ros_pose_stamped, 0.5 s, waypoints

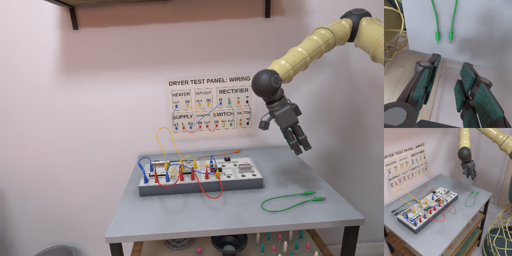R 450 -177 184, -36 -31 -88, 65 -76 0, 34. Camera 176 597 499, 66 -68 -30, -73 -68 -6
pose: {position: {x: 0.4501, y: -0.1769, z: 0.1839}, orientation: {x: 0.909, y: 0.336, z: -0.232, w: 0.087}}
gripper: {position: 0.0338}

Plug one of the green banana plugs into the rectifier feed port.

pose: {position: {x: 0.4178, y: -0.2023, z: 0.0716}, orientation: {x: 0.859, y: 0.427, z: -0.254, w: 0.124}}
gripper: {position: 0.0344}
